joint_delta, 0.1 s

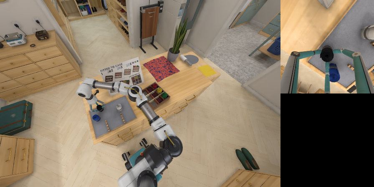R joints 102 6 -91 55 -85 93 46, 647 78 68, 0 0 -100, -100 -5 0, 47, tips 0 -30 198, 26 15 199, -26 15 199. Torso joints 275. Camera 124 -42 925, 43 -29 -85, -56 -83 0

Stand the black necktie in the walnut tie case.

R500500500500500500500484t500514497i481488495m520488494
